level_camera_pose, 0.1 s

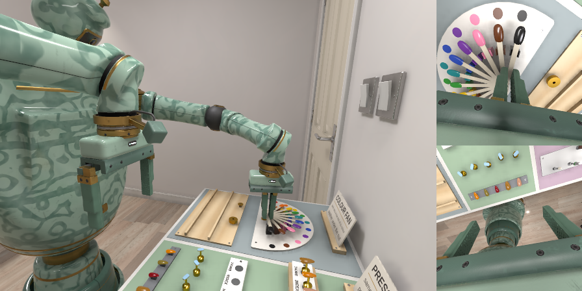R -157 186 353, 0 100 0, -34 0 -94, 110. L 144 326 565, -1 100 0, -100 -1 4, 7. Base. Camera 366, 0 23 97, 100 -2 0
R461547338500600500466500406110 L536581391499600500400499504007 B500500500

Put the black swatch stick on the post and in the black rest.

L536582392499600500400499505006
